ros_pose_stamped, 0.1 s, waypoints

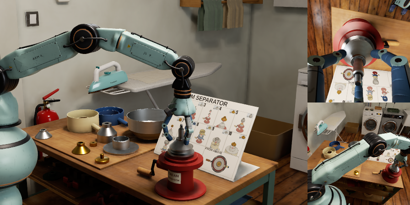R 384 -549 200, -1 1 -100, 34 94 1, 59, tips 0 -37 147, 32 19 147, -32 19 147. Base. Camera -715 -1511 721, 68 68 -26, 71 -71 0
pose: {position: {x: 0.3839, y: -0.5486, z: 0.2002}, orientation: {x: -0.174, y: -0.985, z: -0.006, w: 0.005}}
gripper: {position: 0.0589}
thumb: {thumb_x: 0.0000, thumb_y: -0.0373, thumb_z: 0.1465}
index: {index_x: 0.0324, index_y: 0.0187, index_z: 0.1470}
middle: {middle_x: -0.0324, middle_y: 0.0189, middle_z: 0.1466}
base: {forward: 0.0000, left: 0.0000, turn_left: 0.000}

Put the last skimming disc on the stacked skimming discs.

pose: {position: {x: 0.3839, y: -0.5486, z: 0.2072}, orientation: {x: -0.174, y: -0.985, z: -0.003, w: -0.002}}
gripper: {position: 0.0593}
thumb: {thumb_x: 0.0000, thumb_y: -0.0374, thumb_z: 0.1465}
index: {index_x: 0.0333, index_y: 0.0196, index_z: 0.1469}
middle: {middle_x: -0.0325, middle_y: 0.0191, middle_z: 0.1465}
base: {forward: 0.0000, left: 0.0003, turn_left: 0.000}
